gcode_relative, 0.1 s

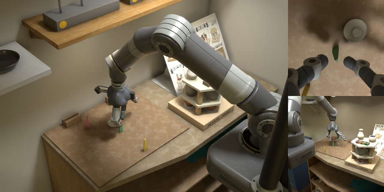R 630 126 86, 0 0 -100, 52 -86 0, 27, tips 0 -26 176, 30 125 156, 0 24 178, -30 125 157. Base. Camera -350 920 1163, 58 -55 -60, -69 -73 1

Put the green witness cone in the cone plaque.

G91 G1 X0.1 Y0.1 Z-9.9
